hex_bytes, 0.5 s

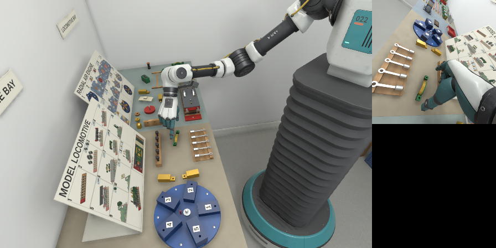R -100 631 672, 0 100 -3, -18 -3 -98, 72, tips 15 -12 123, 15 105 124, 7 44 74, -10 40 66, -21 39 60. Base. Camera 1553, -5 67 74, 100 8 0

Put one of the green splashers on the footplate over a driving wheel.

7FC7FB9098088107B2416800800800800800800800800800800800800800800800800800800
